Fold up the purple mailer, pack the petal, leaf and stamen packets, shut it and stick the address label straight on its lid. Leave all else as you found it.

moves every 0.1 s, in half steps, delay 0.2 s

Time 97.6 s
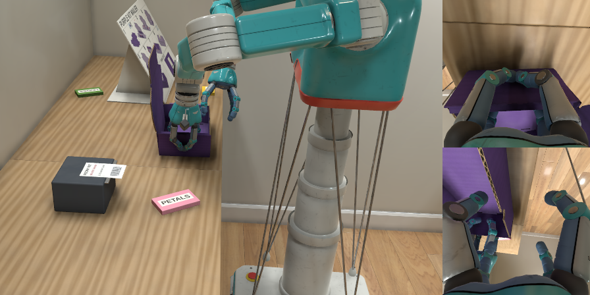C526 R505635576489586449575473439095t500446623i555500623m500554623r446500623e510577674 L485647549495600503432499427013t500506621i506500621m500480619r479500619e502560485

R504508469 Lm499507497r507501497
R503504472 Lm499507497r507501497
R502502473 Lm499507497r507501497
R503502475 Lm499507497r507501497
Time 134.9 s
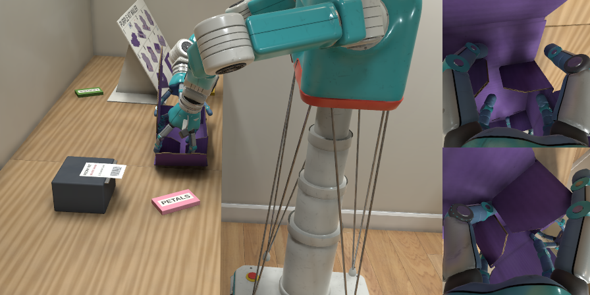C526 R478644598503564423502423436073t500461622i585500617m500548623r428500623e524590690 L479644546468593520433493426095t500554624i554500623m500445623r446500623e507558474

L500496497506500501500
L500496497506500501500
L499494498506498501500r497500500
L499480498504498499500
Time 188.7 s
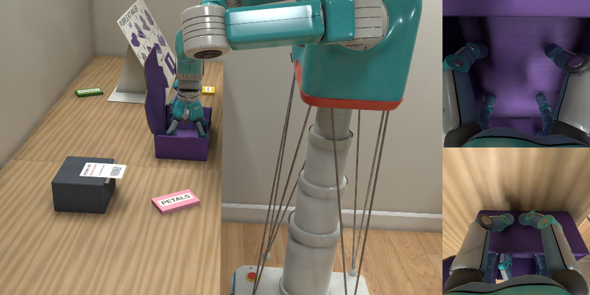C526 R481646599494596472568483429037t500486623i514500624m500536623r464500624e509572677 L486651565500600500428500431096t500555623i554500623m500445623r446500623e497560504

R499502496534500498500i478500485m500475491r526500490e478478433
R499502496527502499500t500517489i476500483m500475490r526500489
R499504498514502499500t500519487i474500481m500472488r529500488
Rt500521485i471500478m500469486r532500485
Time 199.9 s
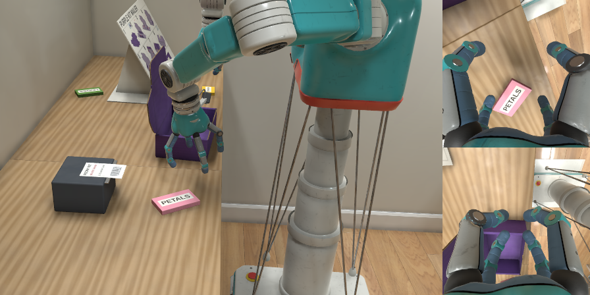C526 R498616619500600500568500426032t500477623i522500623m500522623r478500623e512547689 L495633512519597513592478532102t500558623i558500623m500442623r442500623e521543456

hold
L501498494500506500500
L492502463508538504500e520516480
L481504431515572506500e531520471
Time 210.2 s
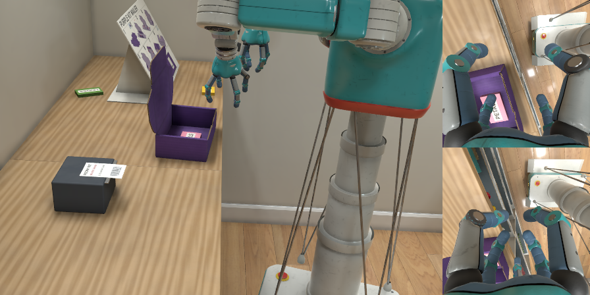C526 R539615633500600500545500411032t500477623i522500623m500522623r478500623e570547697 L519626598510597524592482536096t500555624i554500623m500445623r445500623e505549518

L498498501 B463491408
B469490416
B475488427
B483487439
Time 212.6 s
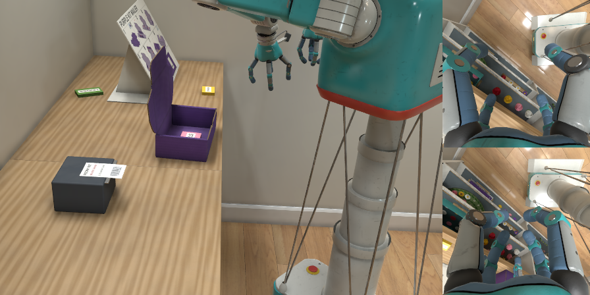C526 R583615662500600500495500400032t500477623i522500623m500522623r478500623e642547702 L548625642520597516597482485096t500555624i554500623m500445623r445500623e496549580

B546491445
B545489448
L501498502 B543487453
B539486459
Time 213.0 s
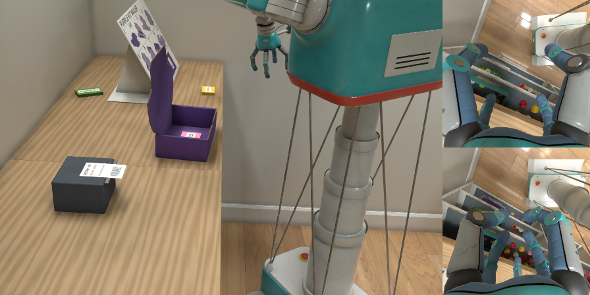C526 R590615683500600500472500404032t500477623i522500623m500522623r478500623e657546708 L552626671523597511591482464096t500555624i554500623m500445623r445500623e487549622

B534484467
B528482477
B521481488
B512480501
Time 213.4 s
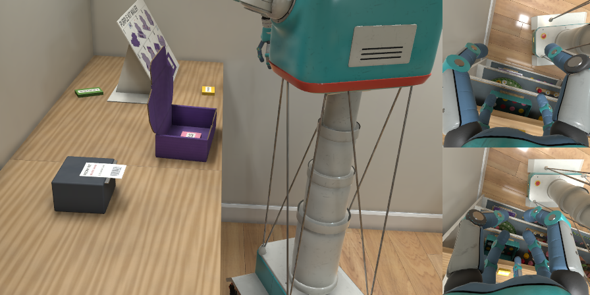C526 R598615698500600500456500410032t500477623i522500623m500522623r478500623e668546711 L558626693525597506584482448096t500555624i554500623m500445623r445500623e487549656

R501496494 B505478513
L499494493
hold
hold
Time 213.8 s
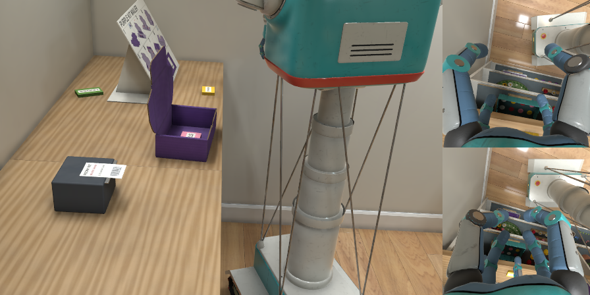C526 R597615702500600500456500410032t500477623i522500623m500522623r478500623e667547715 L557626697525597506583482448096t500555624i554500623m500445623r445500623e485549660

hold
L502498499
hold
hold
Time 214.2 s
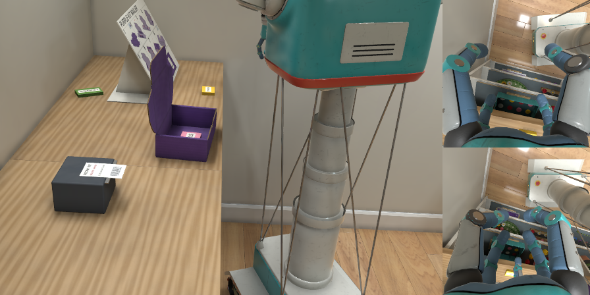C526 R597615702500600500456500410032t500477623i522500623m500522623r478500623e666547716 L557625697525597506584482449096t500555624i554500623m500445623r445500623e485549660

hold
L476494486503492495500t500496500i497500500m500503500r503500500 B500500500
L445490472507482489500t500487500i489500500m500511500r511500500
L416488461508472484500i489500500m500511500r512500500
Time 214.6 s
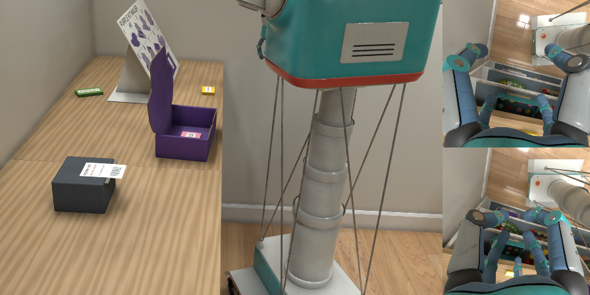C526 R596615703499600500457500410032t500477623i522500623m500522623r478500623e666547717 L555625696526596508585481451095t500554624i554500623m500445623r445500623e482549658

R503496495 L404484449508468481500i489500500m500511500r512500500
L401482445510468480500i488500500m500512500r512500500
L396486449510468477500t500498500i488500500m500512500r512500500e413492367
L392488450507466474500t500492500i488500500m500512500r512500500e430486359
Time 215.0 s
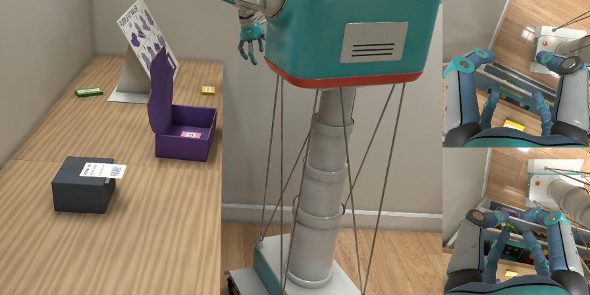C526 R597615702500600500457500410032t500477623i522500623m500522623r478500623e666546716 L535622687536591521591472469070t500542624i541500623m500458623r459500623e461548637

L391486446505468473500t500488500i488500500m500512500r512500500e445482352
L395482440504470476500t500487500i494500500m500506500r506500500e466476359
R498496497 L396482439504472479500t500494500i495500500m500506500r505500500
L399480439502474483500t500496499i498500499m500502499r502500499
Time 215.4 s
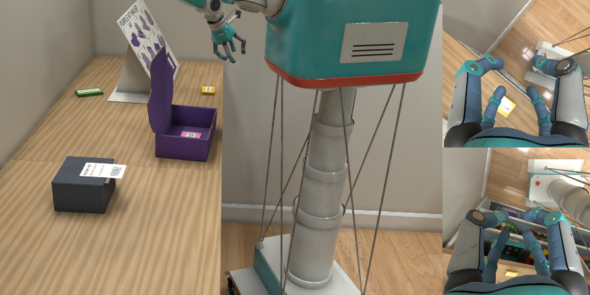C526 R597615702500600500456500410032t500477623i522500623m500522623r478500623e667547716 L513620676546582535589455489046t500531624i528500624m500472624r472500624e449543606

R500498500 L404480436500478487500t500495498i492500498m500508498r508500498
L409478429499482493500t500497500i499500500m500501500r501500500
L412474424499484496500t500497499i495500499m500505499r504500499
L417474423499486498500t500500501i502500501m500498501r498500501
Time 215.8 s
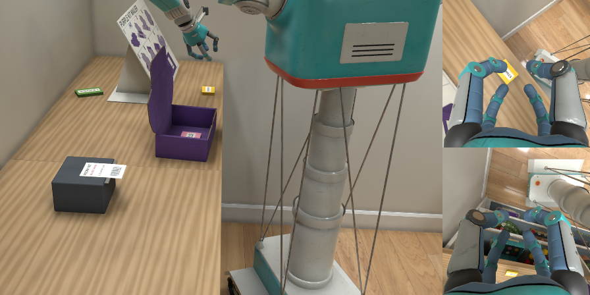C526 R597615702500600500456500410032t500477623i522500623m500522623r478500623e666547716 L492615662547576544584446504035t500525622i523500622m500477622r477500622e450536579

L418474422498488501500
L420474421497488502500
L420472421497488502500
L419472419498488501500e541478439
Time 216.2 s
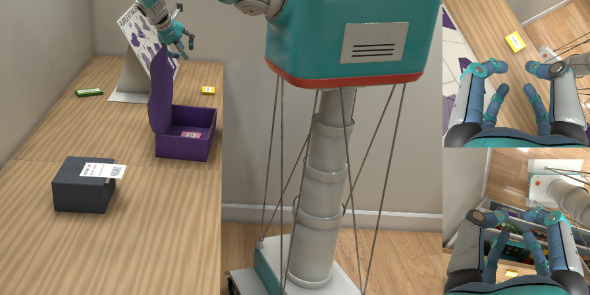C526 R597615702500600500456500410032t500477623i522500623m500522623r478500623e666547716 L473610645542577548583446513036t500525623i524500623m500475623r475500623e459527562

L418474422500486503500
L418474422500486503500
L419474419497486502500
L421474422498488501500
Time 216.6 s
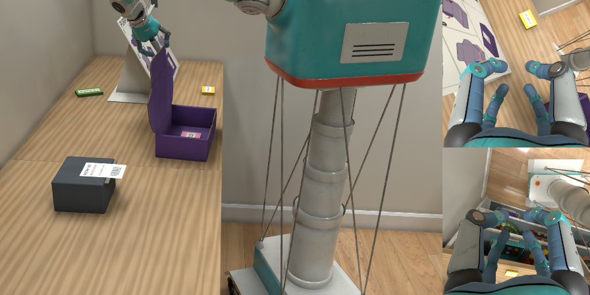C526 R597615702500600500456500410032t500477623i522500623m500522623r478500623e666547716 L455605628536578552582448522037t500525623i525500623m500475623r475500623e468522550

L418474422498486501500
L412478430500484503500
L407488443498480504500
L408510480499474506500
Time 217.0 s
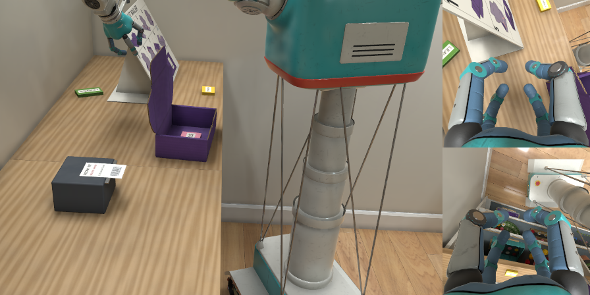C526 R597615702500600500456500410032t500477623i522500623m500522623r478500623e666547716 L436600612529578555580449531037t500525623i525500623m500475623r475500623e471521546

L412532521501470507500
L428548557503472508500
L444556577505474509500
L454558587505474509500
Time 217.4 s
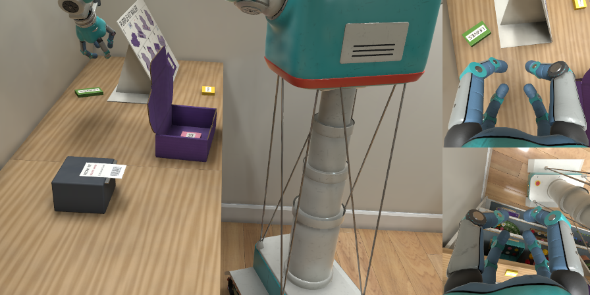C526 R597615702500600500456500410032t500477623i522500623m500522623r478500623e666547716 L417606615514579560574451546037t500525623i525500623m500475623r475500623e464526553

L460556588505474506500
L460556588506476508500
L461556584506476508500
L469546568507480505500
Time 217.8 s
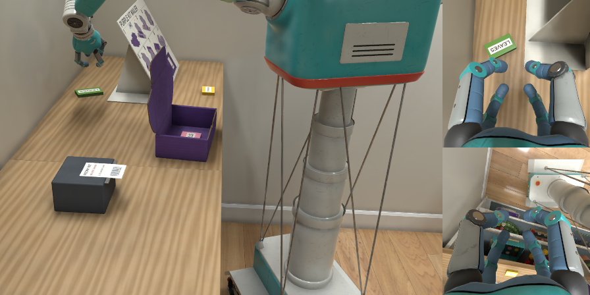C526 R597615702500600500456500410032t500477623i522500623m500522623r478500623e666547716 L407619635498577564567453558037t500525623i525500623m500475623r475500623e454533567

L478534550505486503500
L487516525502492503500
L496502508
hold
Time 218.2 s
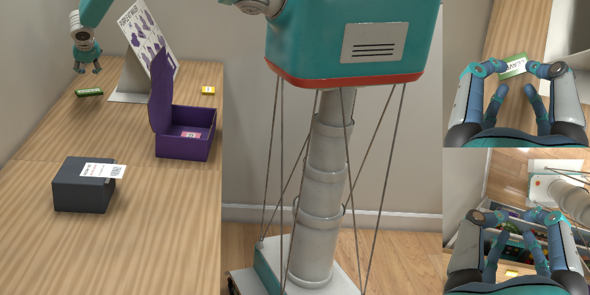C526 R597615702500600500456500410032t500477623i522500623m500522623r478500623e666547716 L401627646489575566561453564037t500525623i525500623m500475623r475500623e450539578

hold
L495506517506500501500t500503500i504500500m500496500r496500500
L488518537508500501500t500511500i512500500m500489500r488500500
L486526547510500503500m500489500r489500500e487536545
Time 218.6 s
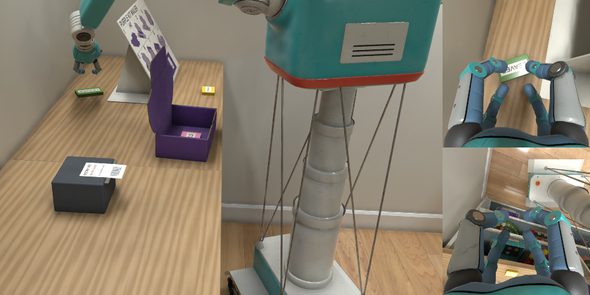C526 R597615702500600500456500410032t500477623i522500623m500522623r478500623e666547716 L401627648488573567561452563038t500526623i526500623m500474623r474500623e450540579

L483526549511500501500
L484526551511500501500
L485528550511500501500
L486526547507500502500
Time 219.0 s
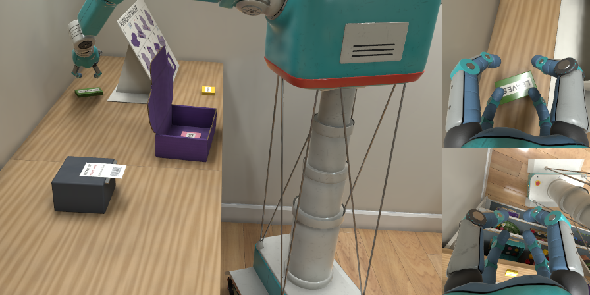C526 R597615702500600500456500410032t500477623i522500623m500522623r478500623e666547716 L397633659488568572561448559058t500536623i536500623m500464624r464500623e448549588

L488524543
L491522540
L493522536497500500500
L495524527
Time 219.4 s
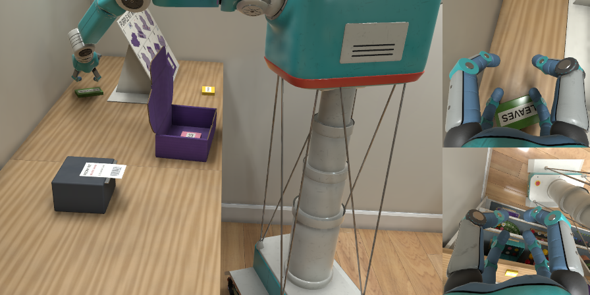C526 R597615702500600500456500410032t500477623i522500623m500522623r478500623e666547716 L395639669487566574562447558059t500536623i537500623m500463624r464500623e448558598

L498524517497500500500
L499522506497500500500
L500520500497500500500
L502512499
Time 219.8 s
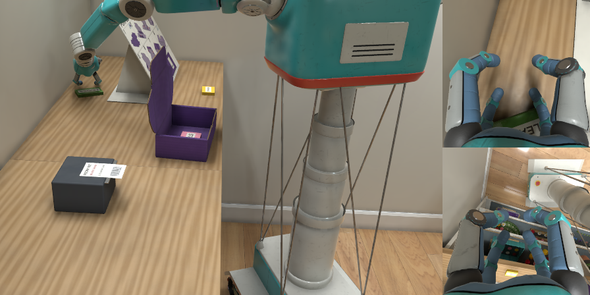C526 R597615702500600500456500410032t500477623i522500623m500522623r478500623e666547716 L394645673488568573562448559059t500536623i537500623m500463624r464500623e449565604

hold
hold
L502502486498500501500
L500502474r497500500
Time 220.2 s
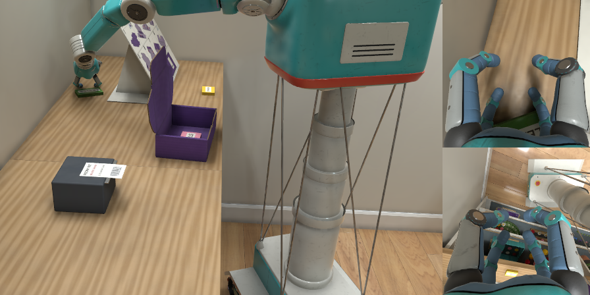C526 R597615702500600500456500410032t500477623i522500623m500522623r478500623e666547716 L394647673488568572561448559059t500536623i537500623m500463624r465500623e449566605

L500502464497500500500
L500502462497500500500r496500500
L501502453496500501500r495500500
L503500442493502501500e495476474
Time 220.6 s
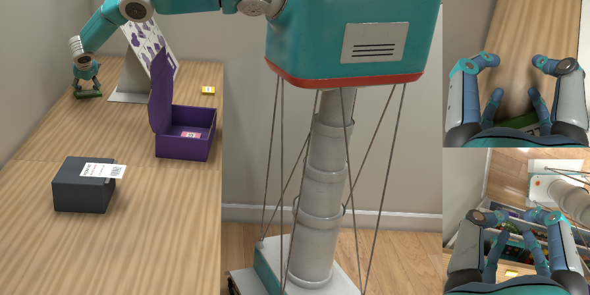C526 R597615702500600500456500410032t500477623i522500623m500522623r478500623e666547716 L394647667488569571561448560059t500536623i537500623m500463624r466500623e448564601

L505500435493502501500
L507500434494500499500
L511500433494500499500
L513498436494500499500
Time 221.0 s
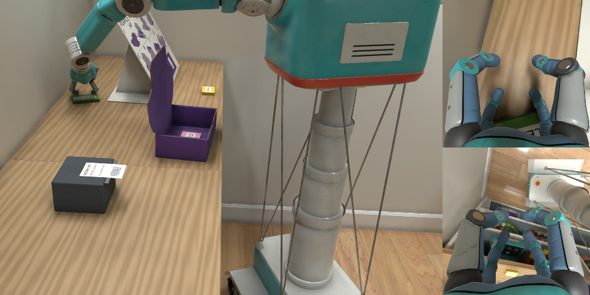C526 R597615702500600500456500410032t500477623i522500623m500522623r478500623e666547716 L395647655488573568561451563059t500536623i537500623m500463623r463500623e447559594

L516498436494498499500
L520498438494498499500
L523498441r498500501
L526498442496500498500
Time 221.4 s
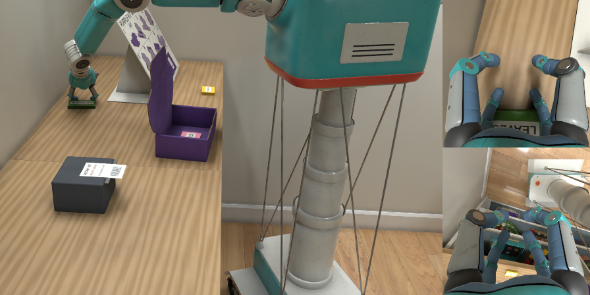C526 R597615702500600500456500410032t500477623i522500623m500522623r478500623e666547716 L398647641488576564560454566059t500536623i537500623m500464623r463500623e448553585

L526498442494498499500
L524498443
L524498446497498500500
L520498454496498498500
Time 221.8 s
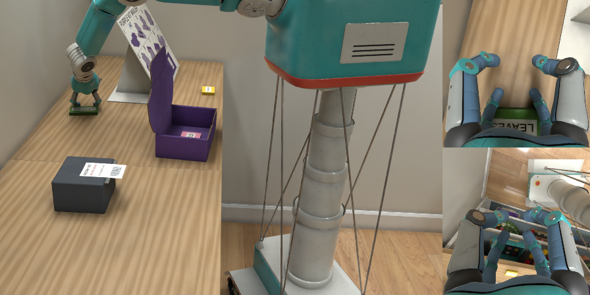C526 R597615702500600500456500410032t500477623i522500623m500522623r478500623e666547716 L403648628487578562559456568059t500536623i537500623m500464623r463500623e449548576

L512498473
Lr499500500
L500500500
hold
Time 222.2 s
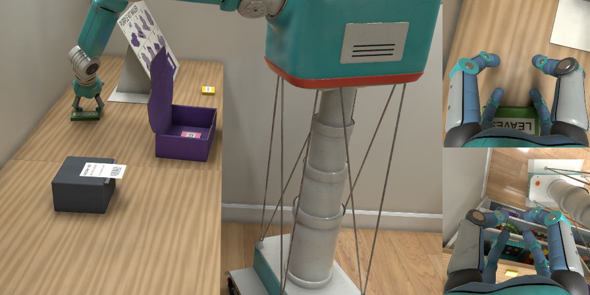C526 R597615702500600500456500410032t500477623i522500623m500522623r478500623e666547716 L406648622487579560558456569059t500536623i537500623m500464623r462500623e450546573

L500496500t500504500i503500500m500496500r496500500
L500486500t500512500i512500500m500488500r486500500
L498472501497500500500t500517500i516500500m500484500r481500500
L500456503494500499500r487500500
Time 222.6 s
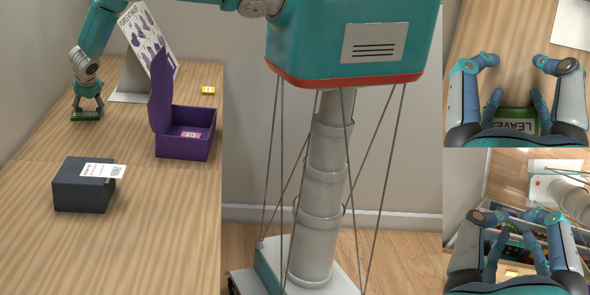C526 R597615702500600500456500410032t500477623i522500623m500522623r478500623e666547716 L406647622488579560558456569067t500541624i540500624m500460624r458500623e450545573

L502450499492500496500r494500499
L505460491485502491500
L509476483478504484500
L511484479472504481500m500499500
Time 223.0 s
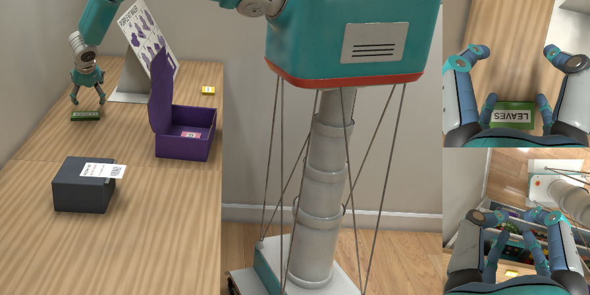C526 R597615702500600500456500410032t500477623i522500623m500522623r478500623e666547716 L407638622491583554557460572092t500554624i553500624m500448623r446500623e452538570

L511486471466504479500
L516490465458504472500
L517492464457504471500
L516494465459504474500
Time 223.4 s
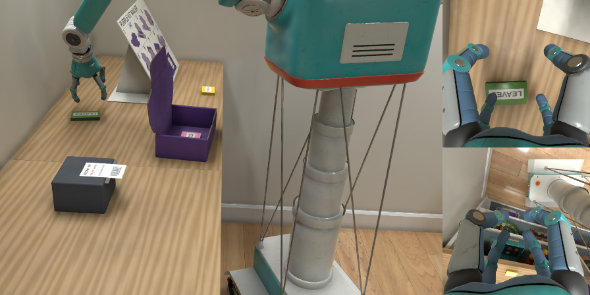C526 R597615702500600500456500410032t500477623i522500623m500522623r478500623e666547716 L410636616508594532554469578093t500554623i553500623m500447623r446500623e452537571

L513494472467504480500e491510530
L510494480478504484500
L504496489487502490500
L502498493
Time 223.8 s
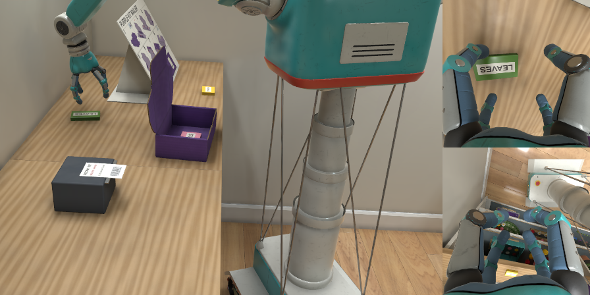C526 R597615702500600500456500410032t500477623i522500623m500522623r478500623e666547716 L413635609524597508552480583093t500554623i553500623m500447623r446500623e450539577

hold
hold
L506522501500504500500
L512546503
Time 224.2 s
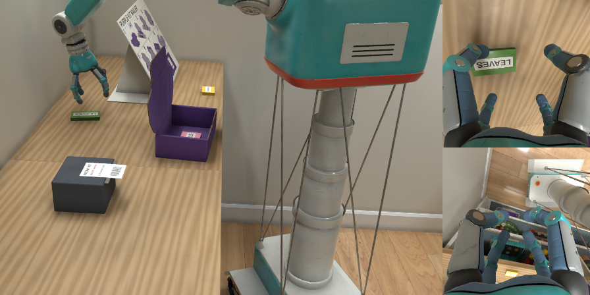C526 R597615702500600500456500410032t500477623i522500623m500522623r478500623e666547716 L413635608526597505552482583093t500554623i553500623m500447623r446500623e450539578

L515554503500504500500
L514548502
L510536500501502502500
L504524499
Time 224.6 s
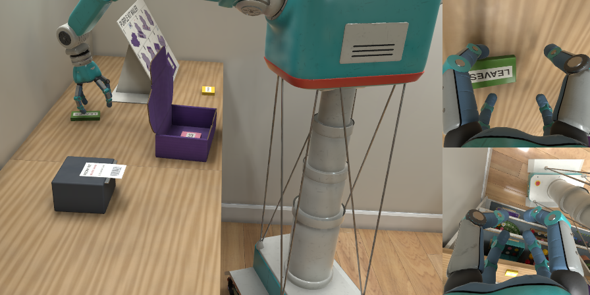C526 R597615702500600500456500410032t500477623i522500623m500522623r478500623e666547716 L416646609526597504554482582093t500554623i553500623m500447623r446500623e449544582

L502512499
hold
hold
L499500498t500491500i492500500m500508500r509500501
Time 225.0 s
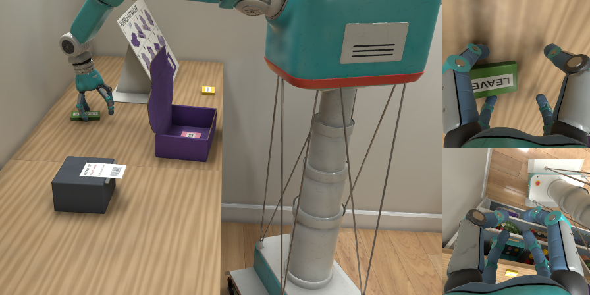C526 R597615702500600500456500410032t500477623i522500623m500522623r478500623e666547716 L417649609525597505555482582093t500554623i553500623m500447623r446500623e448546583

Lt500488500i488500500m500511500r513500501
L496500498t500489500i488500500m500511500r512500500
L496498498i490500500m500510500r511500500
L496498498t500497500i499500500m500501500r505500500
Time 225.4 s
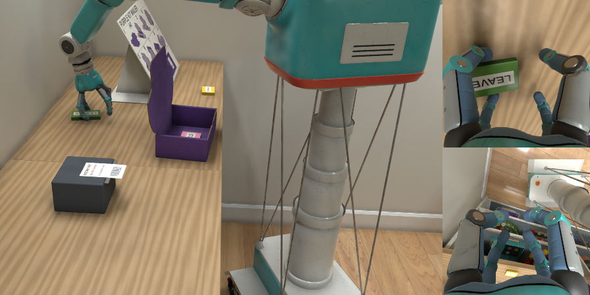C526 R597615702500600500456500410032t500477623i522500623m500522623r478500623e666547716 L416650609525597505555482582074t500543624i544500623m500456624r456500624e448547583

L496498498t500496500i501500500m500499500r504500500
Lt500497499i495500499m500505499r504500499
L497500500t500494498i488500498m500512498r509500498
Li488500498m500513498
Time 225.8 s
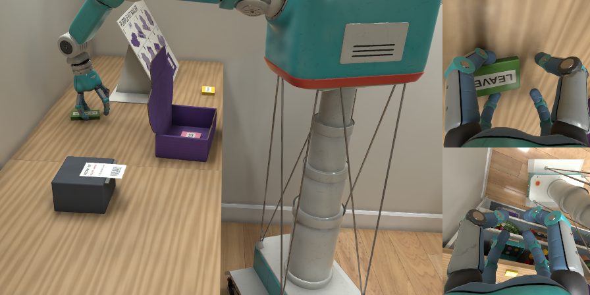C526 R597615702500600500456500410032t500477623i522500623m500522623r478500623e666547716 L415650609525597505555482582069t500539623i543500623m500456624r462500623e448547583

L499496498
L500488497
L499478498t500503501i496500500m500505500r494500501
L496466498i495500500m500506500
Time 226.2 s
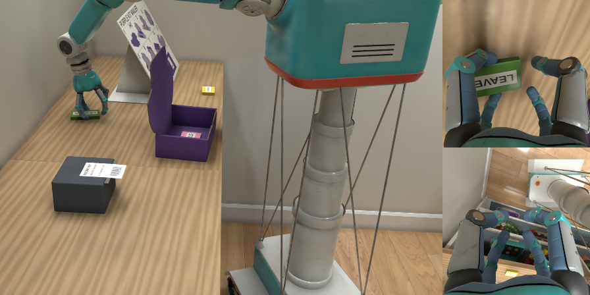C526 R597615702500600500456500410032t500477623i522500623m500522623r478500623e666547716 L415649609525597505555482582062t500535622i541500623m500459623r470500622e448547583

L492458499i494500500m500507500
L489458496t500501501i493500500m500508500r497500501
L490462497i492500500m500509499
L495476497i491500500m500509499
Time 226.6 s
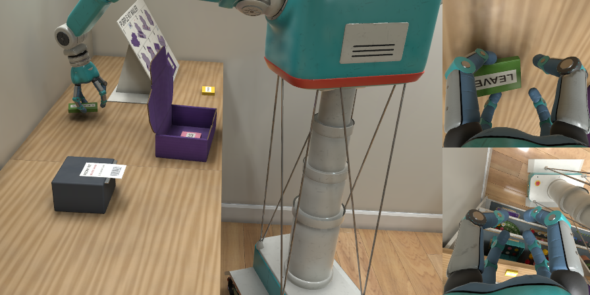C526 R597615702500600500456500410032t500477623i522500623m500522623r478500623e666547716 L413642609525597505555482582066t500538623i542500623m500458624r464500623e449543581

Li490500499m500510498
Li489500499
L500498500i489500498m500511498
Li488500498m500512498
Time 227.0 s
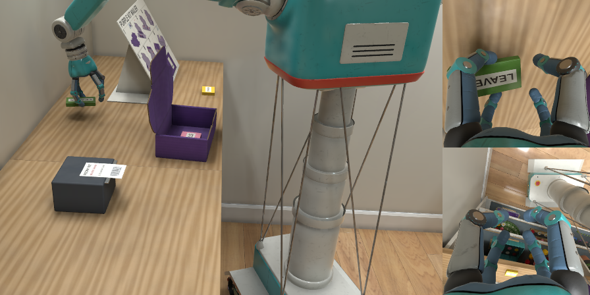C526 R597615702500600500456500410032t500477623i522500623m500522623r478500623e666547716 L412639608525597505555482582065t500538623i542500624m500459624r463500623e449542580

Li487500498
L502488499i487500498m500513498
L503468498i486500497
L505446496i485500497m500514498
